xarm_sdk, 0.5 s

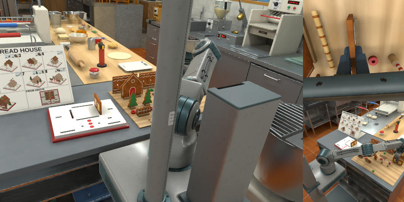R 600 -444 63, 0 0 -100, -100 -1 0, 7. Base. Camera -429 406 603, 75 -47 -46, -50 -87 8
arm.set_servo_cartesian([599.8, -443.7, 62.6, -179.7, 0.1, -89.6])
arm.set_gripper_position(58)
base.move(0.0, 0.0, 0.0)

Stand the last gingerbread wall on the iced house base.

arm.set_servo_cartesian([592.7, -405.8, 104.9, -179.8, 0.1, -86.9])
arm.set_gripper_position(3)
base.move(0.2, 0.0, 0.0)
